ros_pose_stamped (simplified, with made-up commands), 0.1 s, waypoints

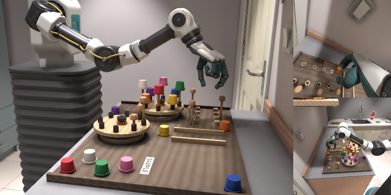R 681 -320 146, -1 0 -100, 96 -26 -1, 31, tips 15 23 124, 24 70 125, 6 70 125, -10 40 66, -22 40 60. Base. Camera 664 -1267 350, -19 95 -26, 98 20 0
pose: {position: {x: 0.6814, y: -0.3201, z: 0.1459}, orientation: {x: -0.795, y: -0.607, z: 0.003, w: 0.003}}
gripper: {position: 0.0314}
thumb: {thumb_x: 0.0149, thumb_y: 0.0235, thumb_z: 0.1241}
index: {index_x: 0.0237, index_y: 0.0699, index_z: 0.1250}
middle: {middle_x: 0.0063, middle_y: 0.0700, middle_z: 0.1253}
ring: {ring_x: -0.0098, ring_y: 0.0400, ring_z: 0.0661}
little: {little_x: -0.0216, little_y: 0.0395, little_z: 0.0595}
base: {forward: 0.0000, left: 0.0000, turn_left: 0.000}

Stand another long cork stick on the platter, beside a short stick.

pose: {position: {x: 0.7183, y: -0.2824, z: 0.1333}, orientation: {x: -0.772, y: -0.636, z: 0.000, w: -0.001}}
thumb: {thumb_x: 0.0144, thumb_y: 0.0228, thumb_z: 0.1241}
index: {index_x: 0.0242, index_y: 0.0714, index_z: 0.1251}
middle: {middle_x: 0.0064, middle_y: 0.0701, middle_z: 0.1253}
ring: {ring_x: -0.0098, ring_y: 0.0400, ring_z: 0.0659}
little: {little_x: -0.0216, little_y: 0.0396, little_z: 0.0593}
base: {forward: -0.0002, left: 0.0003, turn_left: 0.000}
